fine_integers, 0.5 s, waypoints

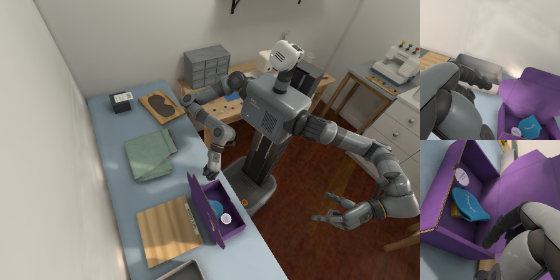R 476 2 125, 35 -24 -91, 59 81 1, 17, tips 17 23 123, 26 69 125, 6 44 75, -13 40 67. L 340 445 346, 14 -79 -60, -98 -18 0, 71, tips 17 13 122, 29 -105 124, 6 -44 75, -13 -40 67. Base. Camera 851 365 1046, -45 -44 -78, -75 66 6
47602,177,12491,8413,25825,-1721,1663,1676,2344,12317,2555,6927,12452,560,4388,7489,-1311,4031,6665,33975,44466,34556,18320,-15294,9153,7086,1688,1293,12186,2896,-10493,12351,560,-4394,7512,-1311,-4033,6698,0,0,0

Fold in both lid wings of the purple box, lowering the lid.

48188,-1331,13354,11121,25949,88,1681,1684,2321,12320,2574,6921,12454,560,4364,7497,-1311,4033,6669,38711,43902,32570,18390,-15218,9198,4352,1702,-559,12330,2686,-8172,12497,560,-4402,7511,-1295,-3983,6708,-6,0,-2
